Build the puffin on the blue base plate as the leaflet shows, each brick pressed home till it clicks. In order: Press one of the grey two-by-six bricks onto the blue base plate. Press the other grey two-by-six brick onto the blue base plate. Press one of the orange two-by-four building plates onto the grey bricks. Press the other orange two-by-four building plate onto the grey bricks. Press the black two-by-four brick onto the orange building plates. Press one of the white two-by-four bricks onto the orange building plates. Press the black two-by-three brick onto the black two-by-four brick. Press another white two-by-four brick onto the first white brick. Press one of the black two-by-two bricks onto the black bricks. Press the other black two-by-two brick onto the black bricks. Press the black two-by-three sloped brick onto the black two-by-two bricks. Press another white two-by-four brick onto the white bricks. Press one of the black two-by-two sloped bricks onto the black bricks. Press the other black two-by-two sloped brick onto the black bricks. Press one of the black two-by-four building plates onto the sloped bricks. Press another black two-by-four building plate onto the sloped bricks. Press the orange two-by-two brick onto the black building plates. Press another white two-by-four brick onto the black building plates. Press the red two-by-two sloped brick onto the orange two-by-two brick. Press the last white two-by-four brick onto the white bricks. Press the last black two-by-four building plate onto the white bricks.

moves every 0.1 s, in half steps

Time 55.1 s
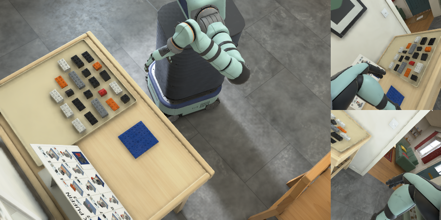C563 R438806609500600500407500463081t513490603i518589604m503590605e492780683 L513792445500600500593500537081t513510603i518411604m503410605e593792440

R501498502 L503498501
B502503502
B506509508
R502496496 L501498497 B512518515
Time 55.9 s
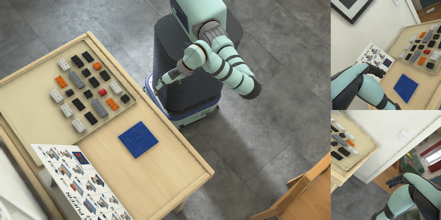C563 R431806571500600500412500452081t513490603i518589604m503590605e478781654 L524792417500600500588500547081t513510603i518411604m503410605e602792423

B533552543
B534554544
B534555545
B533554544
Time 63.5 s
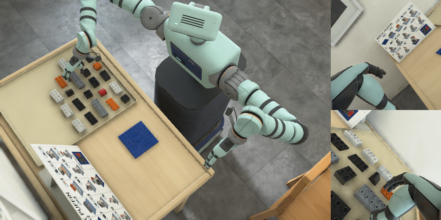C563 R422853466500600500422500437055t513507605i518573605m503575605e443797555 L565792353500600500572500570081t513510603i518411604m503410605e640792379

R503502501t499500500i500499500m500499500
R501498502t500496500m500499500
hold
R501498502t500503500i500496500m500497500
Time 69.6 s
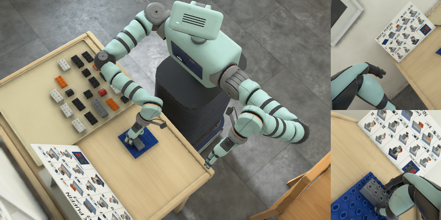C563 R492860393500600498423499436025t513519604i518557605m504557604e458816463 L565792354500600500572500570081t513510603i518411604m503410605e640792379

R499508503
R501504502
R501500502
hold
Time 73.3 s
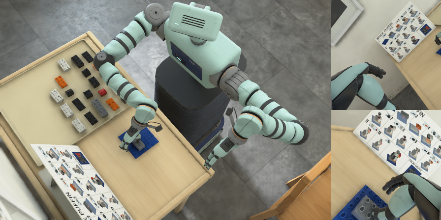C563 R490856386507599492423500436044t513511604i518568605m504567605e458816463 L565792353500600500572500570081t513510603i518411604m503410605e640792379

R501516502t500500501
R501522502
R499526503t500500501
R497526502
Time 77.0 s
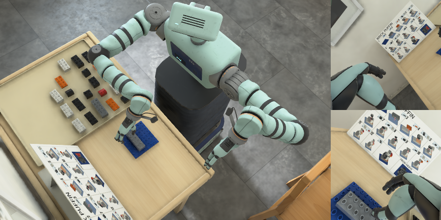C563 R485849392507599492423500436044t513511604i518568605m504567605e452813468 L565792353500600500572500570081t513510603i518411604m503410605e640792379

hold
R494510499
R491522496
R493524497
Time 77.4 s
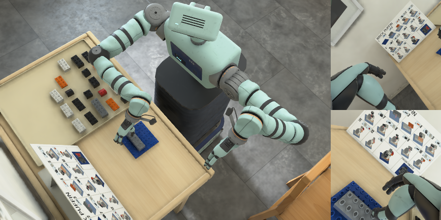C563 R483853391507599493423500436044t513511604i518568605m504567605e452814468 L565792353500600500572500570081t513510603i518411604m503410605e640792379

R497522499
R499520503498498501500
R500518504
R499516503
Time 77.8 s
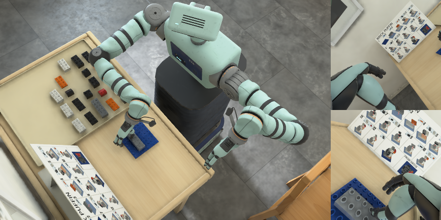C563 R483857391506599492423500436044t513511604i518568605m504567605e452818469 L565792353500600500572500570081t513510603i518411604m503410605e640792379

R499520503t499500500
R499524503
R498526501t499498501
hold
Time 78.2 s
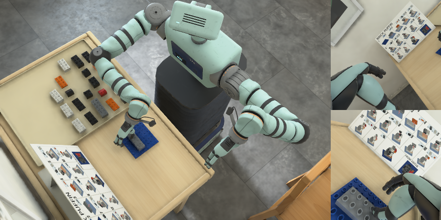C563 R483857391508599492424501436042t513513603i518568605m504567605e452818469 L565792354500600500572500570081t513510603i518411604m503410605e640792379

R498522501t499497502
R498502501
R498480501t499497502
R499472503
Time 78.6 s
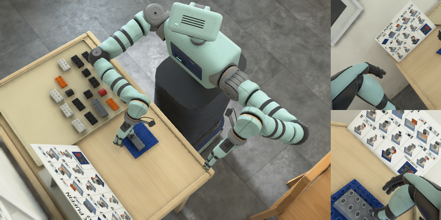C563 R483855390507599493423501436045t512510605i518568605m504567605e452817469 L564792353500600500572500570081t513510603i518411604m503410605e640792379

R505472504t499499500
R519484505t500501499
R532494502
R526508500
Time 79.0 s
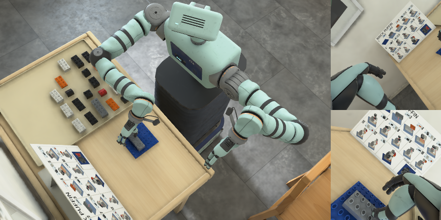C563 R487853390506599492423500436044t512511605i518568605m504567605e454815467 L565792353500600500572500570081t513510603i518411604m503410605e640792379

R514518500
R507520503
R502518503
R500516504
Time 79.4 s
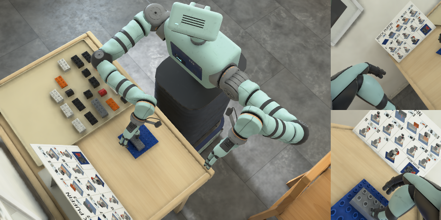C563 R489857390506599492423500436044t513511604i518568605m504567605e455817466 L565792353500600500572500570081t513510603i518411604m503410605e640792379

R499520503
R498524501
R498528501
hold
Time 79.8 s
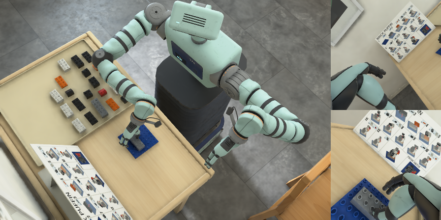C563 R489857390508599493423501436043t513512604i518568605m504567605e455818466 L565792354500600500572500570081t513510603i518411604m503410605e640792379

R498522501
R498502501
R498478501t500499502
R499458503
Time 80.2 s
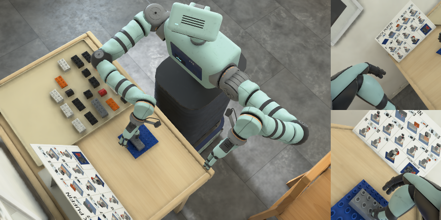C563 R488856390507599493423501436045t513510605i518568605m504567605e455816466 L565792353500600500572500570081t513510603i518411604m503410605e640792379

R501450506
R504466507t500501500
Rt500501499
hold
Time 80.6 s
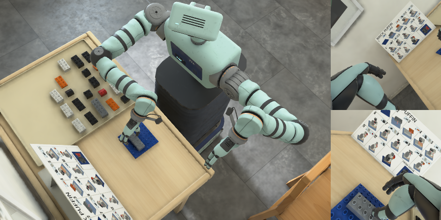C563 R489849390506599492423500436044t513511605i518568605m504567605e454812465 L565792353500600500572500570081t513510603i518411604m503410605e640792379

hold
hold
hold
Rt500498500i500503500m500501500
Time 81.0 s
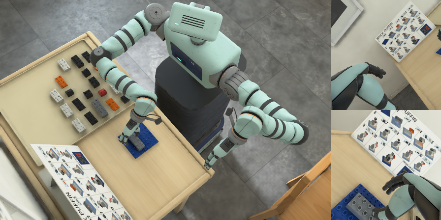C563 R489849390506599492423500436044t513511604i518568605m504567605e454812465 L565792353500600500572500570081t513510603i518411604m503410605e640792379

Rt500489500i500514498m500508500
Rt498473497i500527494m500522497
Rt500466491i500534488m500531493
R499498503t500470485i500529486m500534486
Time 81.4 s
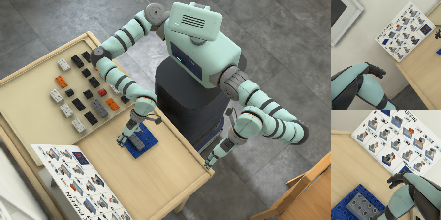C563 R489849390506599492423500436081t512482600i518599598m503593601e454812465 L565792353500600500572500570081t513510603i518411604m503410605e640792379

Rt500482487
Rm500512492
Rt501496496
hold
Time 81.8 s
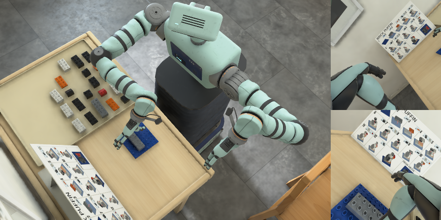C563 R489849390506599492423500436081t512469589i518610590m503610591e454812465 L565792353500600500572500570081t513510603i518411604m503410605e640792379

R494496509500496500500t501504504i500493505m500494505
R483496522501486502500t500510508i499489508m500489508
R473496533501476502500t500507506i499498501m500499500
R468496539501468502500t500509505i499494503m500498500
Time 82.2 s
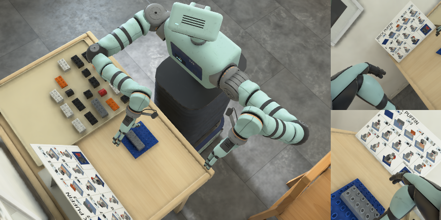C563 R485849394506600493430499428081t513476595i518602596m503603596e450814471 L565792353500600500572500570081t513510603i518411604m503410605e640792379

R466496540499464503500t500498499i500497503m500497503
R467496537499462503500t500498499i500497503m500497504
R470496535501462502500t500499500i501498502m500497504
R470496535501464502500t500502502m500498502
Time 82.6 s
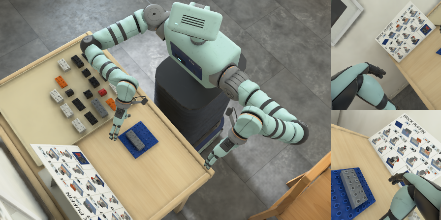C563 R477849403506600495457498410081t513477596i518600598m503601599e442818484 L565792353500600500572500570081t513510603i518411604m503410605e640792379

R472498534501464502500t500504502i500495502m500497501
R472498534501464502500t500514506i499489504m500493502
R472496534499462503500t500502500i499500500m500499500
R473496533499462503500t500498499i500505498e489516547
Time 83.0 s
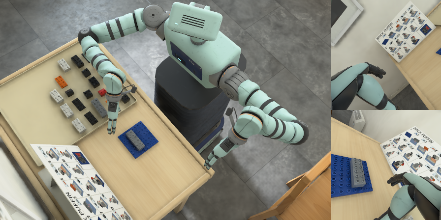C563 R471849410505600497485497401081t513484600i517595600m503597600e437821497 L565792353500600500572500570081t513510603i518411604m503410605e640792379

R472496531501464502500m500503499e491514543
R471498532501464502500e492510540
R472498534502462503500e494506536
R472496534500462504500
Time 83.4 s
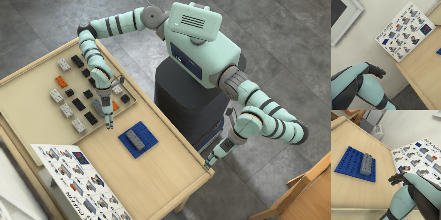C563 R464849417503600499513498401081t513480598i518599598m503599599e435823507 L565792353500600500572500570081t513510603i518411604m503410605e640793379

R472494534499464503500
R470498535501464502500
R468498536502462503500
R467496537502462503500
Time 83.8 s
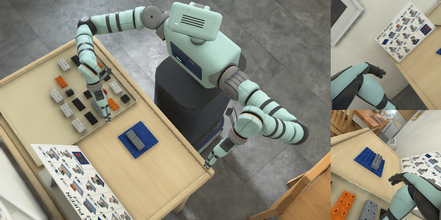C563 R457848424501600500541499409081t513480598i518599598m503599599e435824514 L565792353500600500572500570081t513510603i518411604m503410605e640792379

R469502538501464502500
R469516538499464503500
R476522529499472503500
R486526516
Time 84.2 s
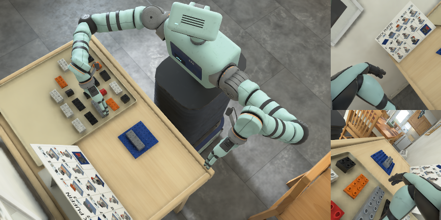C563 R451852431500600499561499420081t513480598i518599598m503599599e435825519 L565792353500600500572500570081t513510603i518411604m503410605e640792379

R497520507503498501500
hold
R501498502
hold
hold
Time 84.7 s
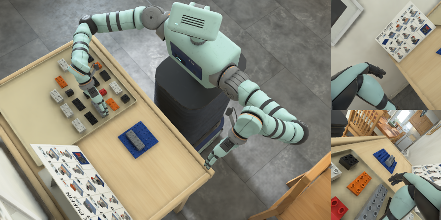C563 R451854431500600500561500421081t513480598i518599598m503599599e435826519 L565792353500600500572500570081t513510603i518411604m503410605e640792379

R501514502
R501528502
R501528502
R501522502498502501500
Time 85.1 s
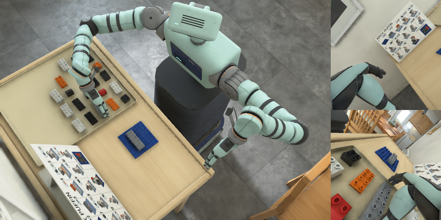C563 R451859431500600500561500421081t513480598i518599598m503599599e436829519 L565792353500600500572500570081t513510603i518411604m503410605e640792379

R501510502
hold
R501498502
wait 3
Rt500505502i500494503m500495503
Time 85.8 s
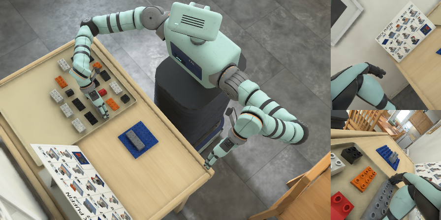C563 R451861431500600500560500420081t513480598i518599598m503599599e436831520 L565792353500600500572500570081t513510603i518411604m503410605e640792379

hold
Rt500504502i500495503m500495503
Ri500497502m500496503
Ri500497502m500496503
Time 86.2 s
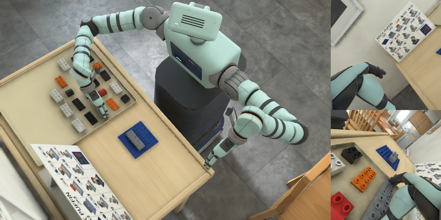C563 R451861431500600500560500420081t513484600i517594601m503594603e436831520 L565792353500600500572500570081t513510603i518411604m503410605e640792379

Rt500501501i500496503m500495502
Rt500502502i501500500m500494501
Rt500498499i500501499m500499500
Rt500506501i500495501m500498500
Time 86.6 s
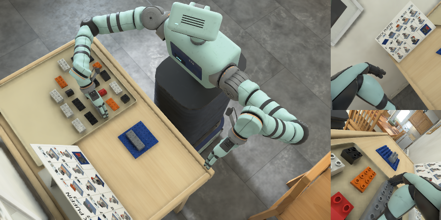C563 R451861431500600500560500420081t513483600i518593602m503590605e436831520 L565792353500600500572500570081t513510603i518411604m503410605e640792379

Rt500513503i500490503m500496501
Rt500518504i500488504m500493501
hold
Rt500514503i499488503m500492501
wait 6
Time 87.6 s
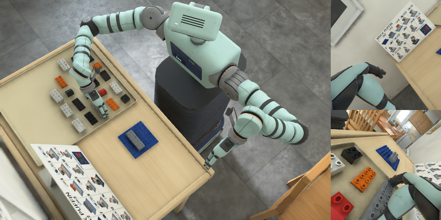C563 R451861431500600500560500420081t513487601i518591603m503591605e436831520 L565792353500600500572500570081t513510603i518411604m503410605e640792379

R501484502
R503466498
R519450488500498500500
R539444476
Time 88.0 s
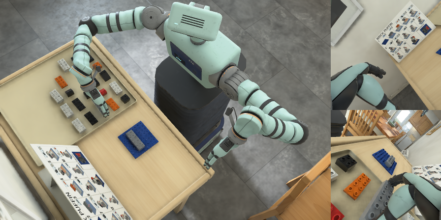C563 R454853429500600500561500421081t513487601i517591603m503591605e435827517 L565792353500600500572500570081t513510603i518411604m503410605e640792379

R560460460
R577478450499498498500
R584488446t498513503i500488504e513510426
R584494446498498501500
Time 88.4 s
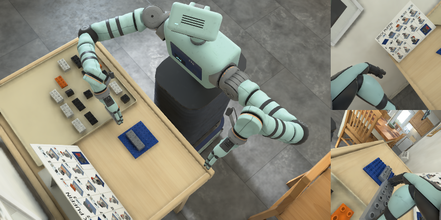C563 R471849417500600500562500421081t513487601i518591603m503590605e436825504 L565792353500600500572500570081t513510603i518411604m503410605e640792379

R584494446498496501500
R582494447
R581496448499498498500
R578498452
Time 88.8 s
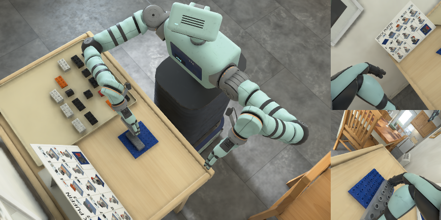C563 R489849405500600501563501423081t512487601i518591603m503590605e442825487 L565792353500600500572500570081t513510603i518411604m503410605e640792379

R566504459497498499500
R551512468
R529518482
R513520494
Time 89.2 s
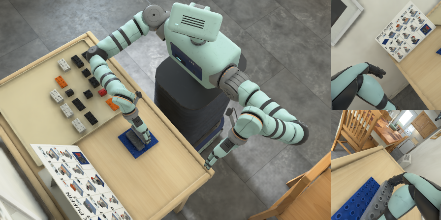C563 R499853398500600500564500423081t512487602i518591603m503590605e448826477 L565792353500600500572500570081t513510603i518411604m503410605e640792379

R504512500
Rt501513503
hold
hold
R500508504503500493500
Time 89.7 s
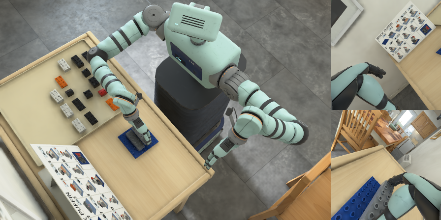C563 R499854398500600500564500423081t513486602i518591603m503590605e448828477 L565792353500600500572500570081t513510603i518411604m503410605e640792379

R499518506508500490500
R498520504507500493500
R498516501
R501508502
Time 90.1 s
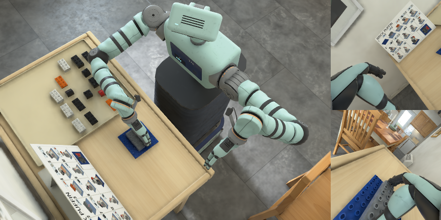C563 R499858398505600504564500423081t513486602i518591603m503590605e449830477 L565792353500600500572500570081t513510603i518411604m503410605e640792379

hold
hold
hold
R498498501
